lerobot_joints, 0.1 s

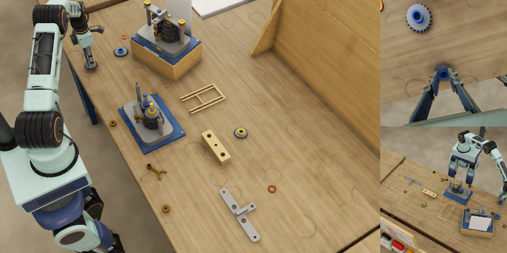R joints -62 67 2 61 -2 52 64, 321 570 44, 0 0 -100, 0 -100 0, 26. Torso joints 451. Base. Camera 86 -751 1301, 29 50 -81, 87 -50 0
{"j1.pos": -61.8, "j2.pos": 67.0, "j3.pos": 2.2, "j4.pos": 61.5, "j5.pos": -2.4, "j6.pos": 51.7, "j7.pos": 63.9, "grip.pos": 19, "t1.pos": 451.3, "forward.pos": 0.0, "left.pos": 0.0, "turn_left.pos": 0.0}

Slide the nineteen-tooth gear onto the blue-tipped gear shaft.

{"j1.pos": -59.4, "j2.pos": 60.5, "j3.pos": 2.1, "j4.pos": 69.8, "j5.pos": -2.2, "j6.pos": 50.5, "j7.pos": 62.5, "grip.pos": 0, "t1.pos": 451.5, "forward.pos": 0.1, "left.pos": 0.0, "turn_left.pos": 0.0}
